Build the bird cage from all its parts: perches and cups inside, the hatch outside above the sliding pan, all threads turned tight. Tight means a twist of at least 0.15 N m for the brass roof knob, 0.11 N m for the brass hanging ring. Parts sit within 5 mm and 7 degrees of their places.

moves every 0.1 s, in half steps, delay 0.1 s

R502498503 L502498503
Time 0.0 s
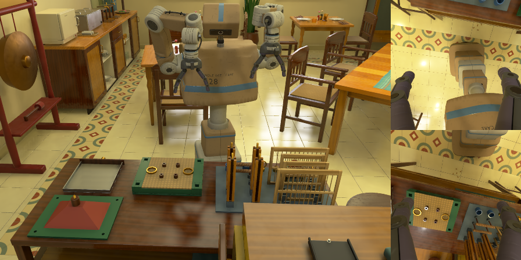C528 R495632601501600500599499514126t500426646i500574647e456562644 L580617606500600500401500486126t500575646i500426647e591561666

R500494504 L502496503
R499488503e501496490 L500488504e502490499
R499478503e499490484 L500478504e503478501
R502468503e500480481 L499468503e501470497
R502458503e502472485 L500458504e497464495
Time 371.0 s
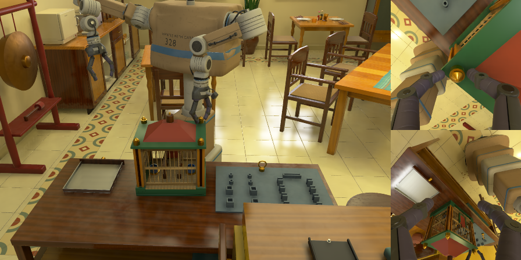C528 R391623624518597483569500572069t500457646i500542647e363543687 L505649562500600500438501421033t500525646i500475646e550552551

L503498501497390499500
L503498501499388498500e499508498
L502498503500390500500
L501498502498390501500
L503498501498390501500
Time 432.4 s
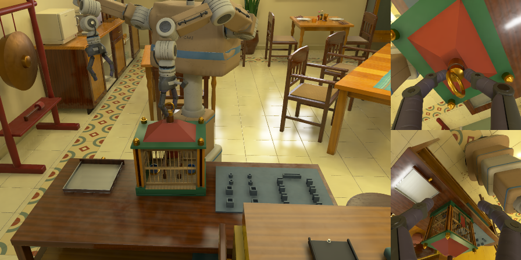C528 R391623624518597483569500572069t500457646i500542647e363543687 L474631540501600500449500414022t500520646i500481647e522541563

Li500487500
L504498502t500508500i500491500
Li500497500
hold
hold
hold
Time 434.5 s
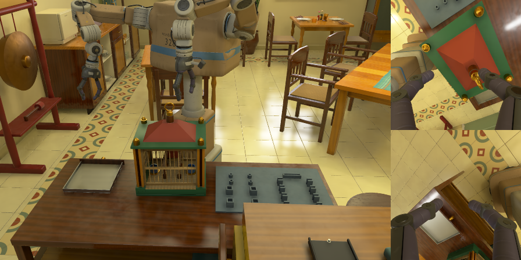C528 R369651627481597483572525564039t500472646i500527646e360558680 L490614545500600500449501414069t500543646i500458647e540528563

R504496500
R506496498
hold
R506496501
hold
hold
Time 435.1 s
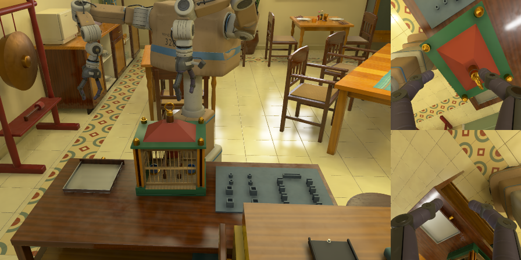C528 R370651626481597483572525564039t500472646i500527646e360558679 L490614545500600501449501414069t500543646i500458647e540528563

B500500501
B497500507
B493499518
B489498530
B485498541
B482497550
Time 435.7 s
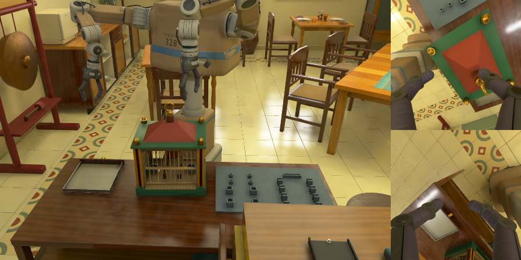C528 R373651622482597482569525568039t500472646i500527646e360558675 L496615547500600501453501412069t500543646i500458647e546528568

B479497558
B475496567
B473495573
B472495577
B471495578
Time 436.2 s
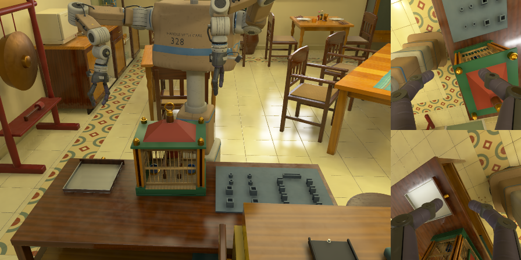C528 R388651607486597479552525582039t500472646i500527646e364558655 L525615562500600501475501403069t500543646i500458647e569528593

B471495577
B472495576
B473495574
B476496568
B478496562
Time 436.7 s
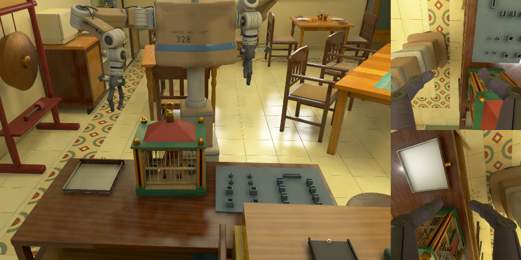C528 R411651594493597476526525593039t500472646i500527646e374558632 L556614590500600500504500400069t500543646i500458647e589528632

L501498502 B480497555
B483498545
B487498536
B491498524
B495499512
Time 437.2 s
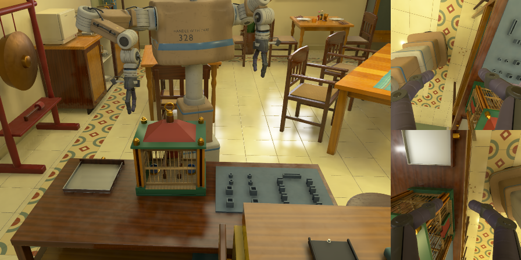C528 R428651588498597475508525596039t500472646i500527646e385558619 L571614612500600500523500403069t500543646i500458647e595528660

hold
hold
hold
hold
R499498506t500501500i500499500 L502500506t500501500i500499500
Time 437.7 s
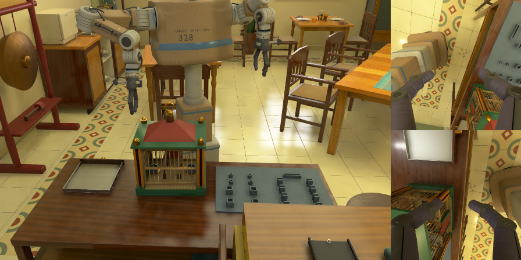C528 R430651587498597475506525597039t500472646i500527646e386558618 L572615614500600501525501403069t500543646i500458647e595528663

R486514500t500505500i500496500 L501518509497496507500t500513500i500487500
R467534492497500499500e473536517 L500542514494490513500t500518500i500482500
R451552486494500499500t500505500i500496500e464546525 L500562519493486519500t500514500
R438566484494500502500t500505500i500496500e464546530 L499576522491482522500
R434570485494500502500i500496500e464550532 L499582524489480524500
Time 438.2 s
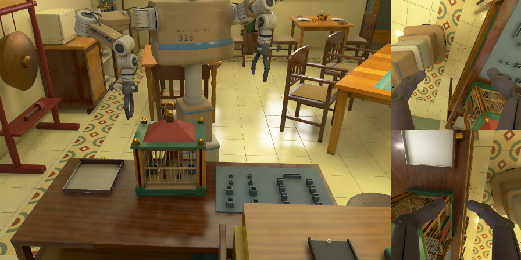C528 R423658586499596473506527596031t500477646i500524646e381564622 L572623616492600497530500405101t500559646i500442647e604534664

R434570485493500500500t500503499i500496499 L499582524490480525500
R430572483493500500500t500509497i500486496 L499582524490482525500
R430568483493500500500t500503499i500497499 L498572520491484522500
R430570483493500500500t500506498i500491497 L499558517492486517500
R433570483493500500500t500495502i500506502 L500538512495490510500
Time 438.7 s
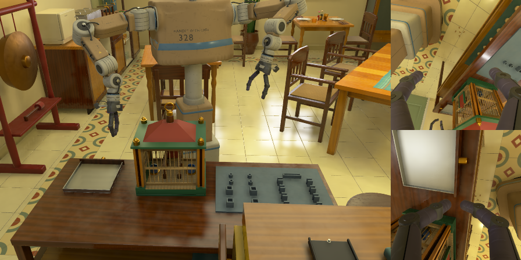C528 R404678580498595469506531595012t500485644i500513644e374574629 L570645621472595485547500412104t500561646i500440647e620553671

R436568484493500500500 L501518509497496507500
R440564483493500500500
R454550487493500500500e512538497 L500498504
R469534491i500501501e508534502
R487514499
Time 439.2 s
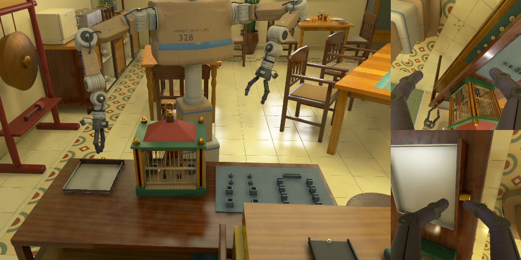C528 R387696575497593464506536593022t500481646i500519646e376584629 L570650622468593481550500414104t500561646i500440647e623558674

hold
R502496503
hold
R501500502 L501498502
R499516498499500498500
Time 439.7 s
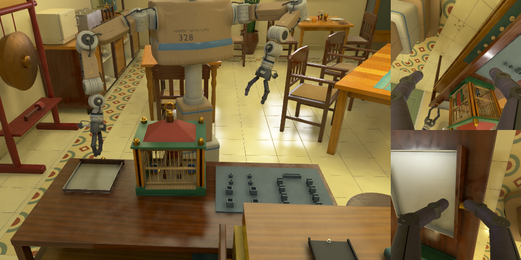C528 R386698574498593463506537593022t500481646i500519647e376586630 L570650623468593481550500414104t500561646i500440647e623558674

R497532495497500499500
R498536494
R501530494
R503514498
R501502502
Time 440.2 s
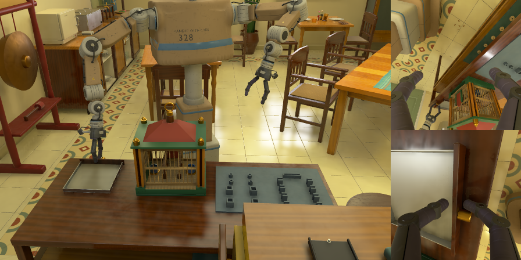C528 R385706573498593462506538592022t500481646i500519647e380592627 L570651622468593481550500414104t500561646i500440647e623558674

hold
Rt500505500i500495500
hold
Rt500505500i500494500
Rt500505500i500494500
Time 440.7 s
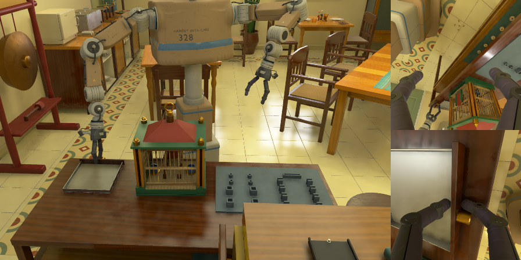C528 R385707572498593462506538592014t500485646i500515647e381593627 L570651622468593481550500414104t500561646i500440647e623558674

Rt500505500i500494500
Rt500505500i500494500
Rt500505498i500491496
R501496502t500516491i500474486
Rt500526484i500461473
Rt500529481i500459469
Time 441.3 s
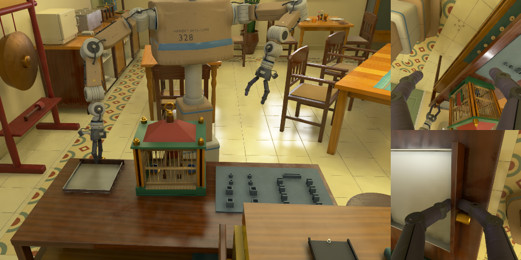C528 R385707572498593462506538592004t500490646i500510646e381593627 L570651622468593481550500414104t500561646i500440647e623558674

Ri500459470
hold
hold
hold
hold
R501494502
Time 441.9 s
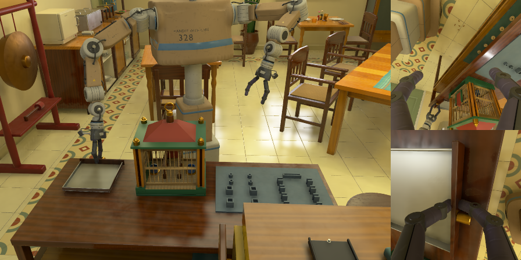C528 R385707572498593463506537593003t500491645i500510646e381593627 L570651622468593481550500414104t500561646i500440647e623558674

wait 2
R501474521501500494500
R503456543504500488500
R510464572504498491500
R517480598
R522490614499498498500
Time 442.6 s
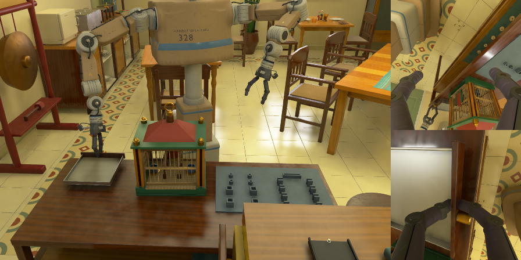C528 R386702581503594465507534594002t500491645i500510646e374587632 L570651622468593481550500414104t500561646i500440647e623558674

R523494611497496499500
R523498611
R524496610499498498500
R533496609499498498500
R549498601
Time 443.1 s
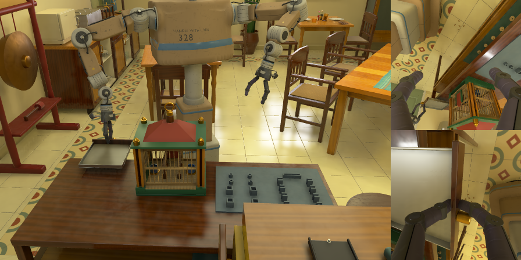C528 R391701610504594465505535594002t500491645i500510646e366583644 L570651622468593481550500414104t500561646i500440647e623558674

R571498578500498500500e508534505
R593498557e520548490
R604500529499500498500
R611500511
R614500504
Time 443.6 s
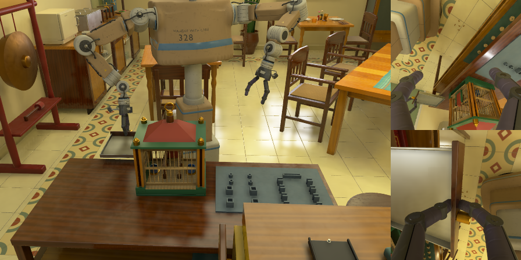C528 R411701628504594466505534594002t500491645i500510646e369593643 L570651622468593481550500414104t500561646i500440647e623558674

R613498502497502499500
R614498501
R616500500
R613500500e572570497
R610498499499502498500e571580526
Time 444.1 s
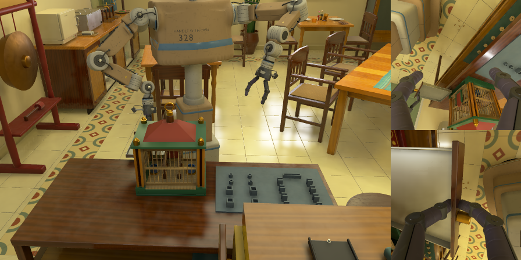C528 R442702629504594465506535594002t500491645i500510646e386610635 L570651622468593481550500414104t500561646i500440647e623558674

R608498496497504499500e578586548
R600500494498504501500e580578549
R580498492e570552532
R558496492499502498500e553530514
R529494494
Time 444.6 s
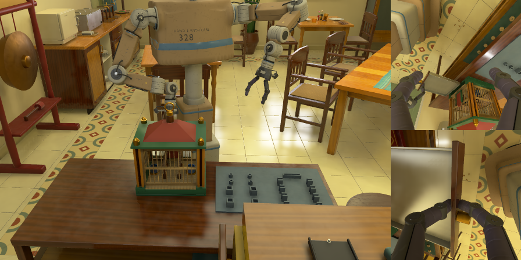C528 R469704627502594465508534594002t500491645i500510646e405630645 L570651623468593481550500414104t500561646i500440647e623558674

hold
hold
hold
R499496503497500499500
hold
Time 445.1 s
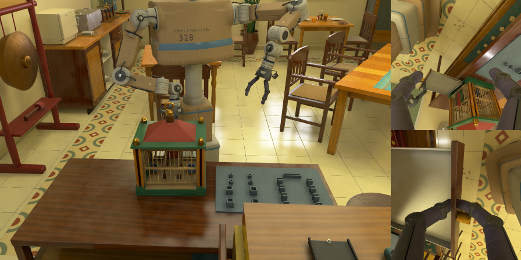C528 R473703627503594465509534594002t500491645i500510646e408631645 L570651622467593481550500414104t500561646i500440647e623558674

R499498498
R496498493
R496498490500498500500
R496500490
R497500492498498501500
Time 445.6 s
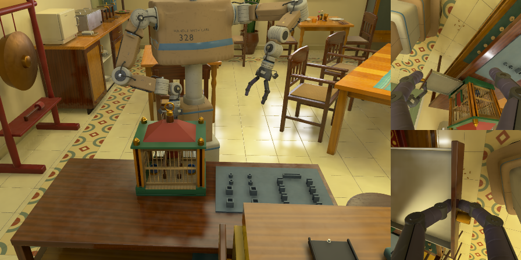C528 R473704625503594465508534594002t500491645i500510646e408631645 L570651622467593481550500414104t500561646i500440647e623558674

R496498490498498501500
R498496489
R498496489
R499496491
R502496492
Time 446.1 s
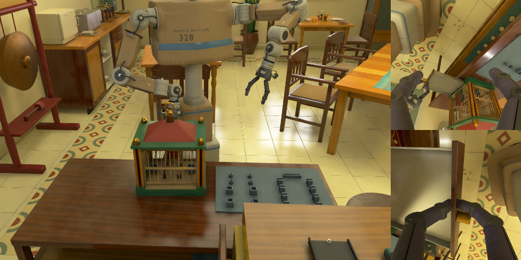C528 R472704622503594466507534594002t500491645i500510646e408631644 L570651622467593481550500414104t500561646i500440647e623558674

R502496492
R504496491
R504494491
R502494492
R499496491
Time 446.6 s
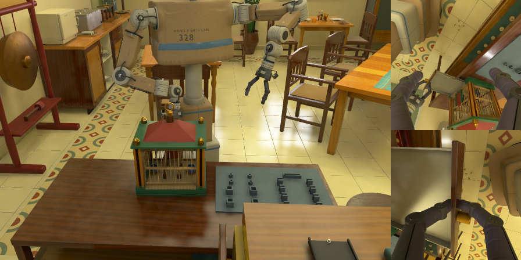C528 R473704619503594466507534594002t500491645i500510646e409631644 L570651622467593481550500414104t500561646i500440647e623558674

R498496489
R497496492
hold
hold
hold
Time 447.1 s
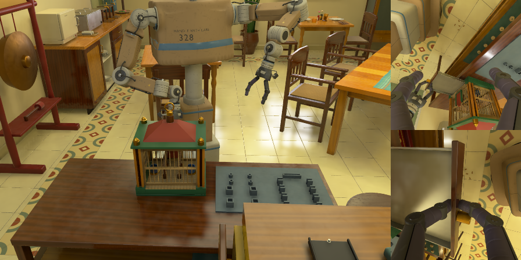C528 R473704617503594466507534594002t500491645i500510646e410631643 L570651622467593481550500414104t500561646i500440647e623558674

hold
hold
R498498501
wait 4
R495494489
R491494475499498498500
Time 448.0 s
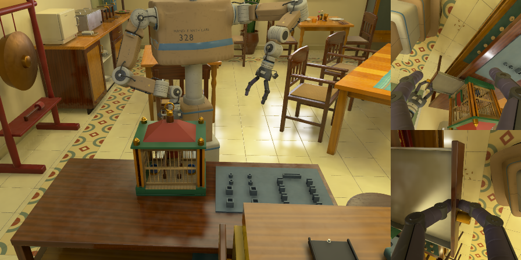C528 R473705617503594466507534594002t500491645i500510646e410631643 L570651622467593481550500414104t500561646i500440647e623558674

R491494470500496500500
R490494469498496501500
R492496465497496499500
R493496459
R494496449
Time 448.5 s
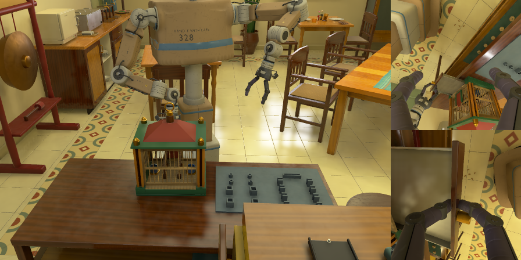C528 R471704607504594466504534594002t500491645i500510646e409629640 L570651622467593481550500414104t500561646i500440647e623558674

R494496442498498501500
R494496442e515490479
R496496441e515490479
R498496440e517488475
R498496440
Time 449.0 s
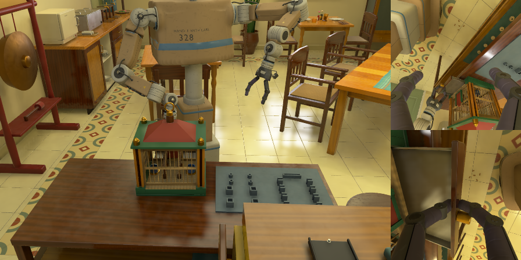C528 R470705591504594466503534594002t500491645i500510646e412626635 L570651622467593481550500414104t500561646i500440647e623558674

R498496447
R498496459
R499496479
R498496497
hold
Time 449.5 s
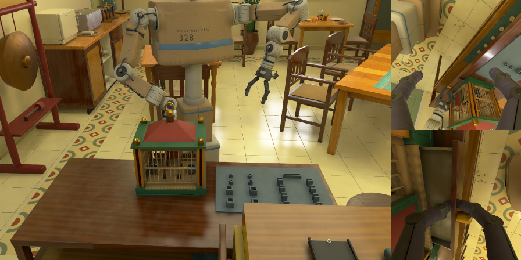C528 R470705580504594466503534594002t500491645i500510646e416623629 L570651622467593481550500414104t500561646i500440647e623558674

hold
R499496503499500498500t500522488i500467480
Rt500508497i500488495
R498496501500500500500t500499500i500501500
Rt500497500i500503500
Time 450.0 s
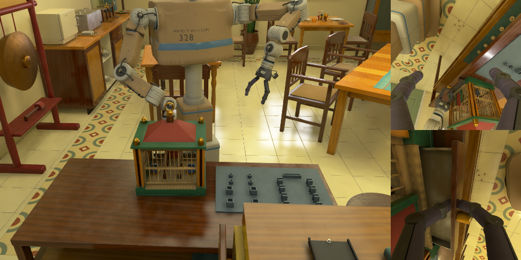C528 R470705580504594466503534594004t500490646i500510646e416623629 L570651622467593481550500414104t500561646i500440647e623558674

Rt500496499i500504499
hold
Ri500502500
Rt500498501i500502501
R499498503t500498501i500502501
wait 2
